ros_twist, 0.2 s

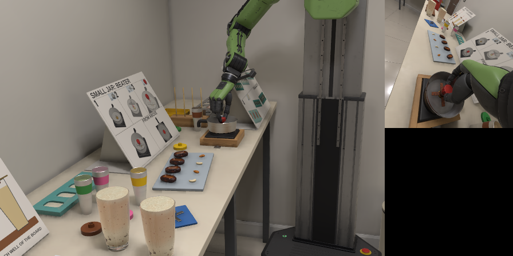R 282 -348 94, 0 0 -100, 93 -36 0, 10, tips 11 30 124, 20 65 125, 6 44 70, -10 41 62. Base. Camera 1714 226 510, -86 -42 -28, -43 90 -5

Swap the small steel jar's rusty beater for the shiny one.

twist: {linear: {x: 0.000, y: 0.000, z: 0.000}, angular: {x: 0.00, y: 0.00, z: 0.00}}
gripper: {position: 0.000}
thumb: {thumb_x: -0.008, thumb_y: 0.013, thumb_z: 0.001}
index: {index_x: 0.005, index_y: -0.002, index_z: 0.000}
middle: {middle_x: 0.000, middle_y: 0.000, middle_z: 0.000}
ring: {ring_x: 0.000, ring_y: 0.000, ring_z: 0.000}
cmd_vel: {linear: {x: 0.000, y: 0.000}, angular: {z: 0.00}}
